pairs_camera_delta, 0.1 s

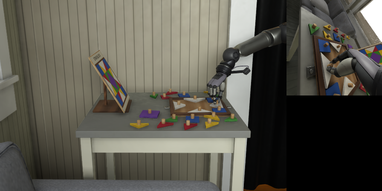R 302 22 1311, 2 97 26, -80 17 -58, 2, tips 14 28 104, 14 48 106, 5 38 53, -9 36 47. Base. Camera 406, -2 -96 -27

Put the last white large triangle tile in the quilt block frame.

position x=+1 y=+1 z=+0 grip=-2 thumb thumb_x=+0 thumb_y=+2 thumb_z=+0 index index_x=+0 index_y=-4 index_z=-1 middle middle_x=+0 middle_y=-1 middle_z=+1 ring ring_x=+0 ring_y=+0 ring_z=+0 | base forward=+0 left=+0 turn_left=+0.0
